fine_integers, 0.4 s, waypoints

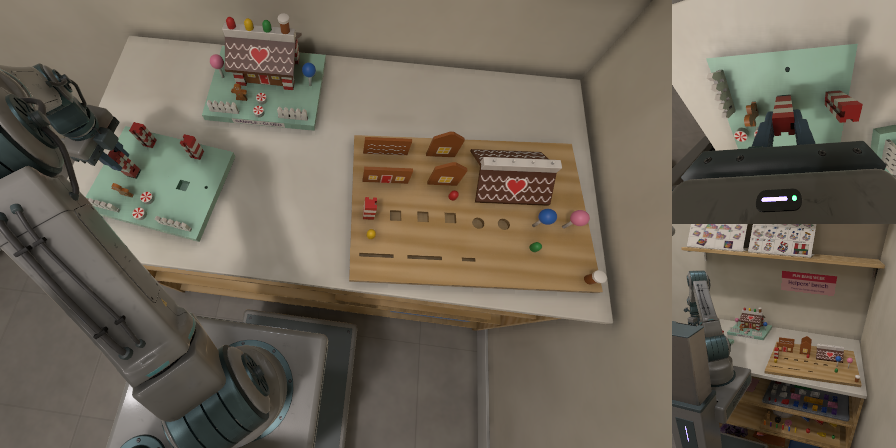R 487 401 92, 0 0 -100, 99 -13 0, 26. Base. Camera 144 -149 797, 34 5 -94, 13 -99 0
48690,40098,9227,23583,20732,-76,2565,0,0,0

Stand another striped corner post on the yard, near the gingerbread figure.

48729,40067,7542,23582,20731,-80,31,3,1,3
